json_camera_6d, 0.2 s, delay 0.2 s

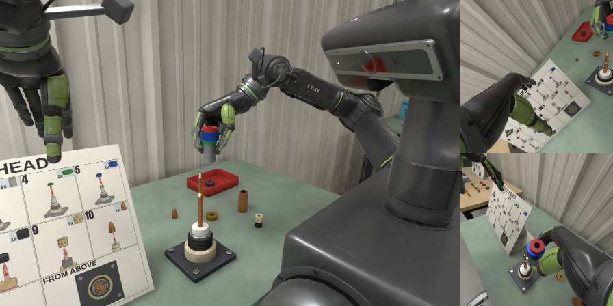R -43 -12 587, -17 96 -20, -95 -12 27, 19, tips 15 29 124, 23 63 125, 6 64 125, -10 42 56, -22 42 51. L -242 -17 389, -5 95 31, 42 30 -86, 96, tips 15 12 123, 21 -106 124, 4 -106 125, -13 -107 122, -28 -104 102. Base. Camera 429, 3 -95 -30
{"right": {"position": [-0.043, -0.012, 0.587], "rotation": [-0.241, -0.236, -0.941, -0.955, -0.116, 0.274], "gripper": 0.019, "thumb": [0.015, 0.029, 0.124], "index": [0.023, 0.063, 0.125], "middle": [0.006, 0.064, 0.125], "ring": [-0.010, 0.042, 0.056], "little": [-0.022, 0.042, 0.051]}, "left": {"position": [-0.242, -0.017, 0.389], "rotation": [0.909, -0.090, 0.408, 0.415, 0.304, -0.858], "gripper": 0.096, "thumb": [0.015, 0.012, 0.123], "index": [0.021, -0.106, 0.124], "middle": [0.004, -0.106, 0.125], "ring": [-0.013, -0.107, 0.122], "little": [-0.028, -0.104, 0.102]}, "base": [0.000, 0.000, 0.000]}

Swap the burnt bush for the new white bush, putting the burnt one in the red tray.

{"right": {"position": [-0.059, 0.001, 0.565], "rotation": [-0.243, -0.237, -0.941, -0.954, -0.119, 0.276], "gripper": 0.004, "thumb": [0.017, 0.045, 0.120], "index": [0.023, 0.055, 0.123], "middle": [0.006, 0.057, 0.122], "ring": [-0.011, 0.042, 0.057], "little": [-0.021, 0.042, 0.051]}, "left": {"position": [-0.243, -0.017, 0.389], "rotation": [0.909, -0.091, 0.408, 0.415, 0.305, -0.857], "gripper": 0.096, "thumb": [0.015, 0.012, 0.123], "index": [0.021, -0.106, 0.124], "middle": [0.004, -0.106, 0.125], "ring": [-0.013, -0.107, 0.122], "little": [-0.028, -0.104, 0.102]}, "base": [0.000, 0.000, 0.000]}
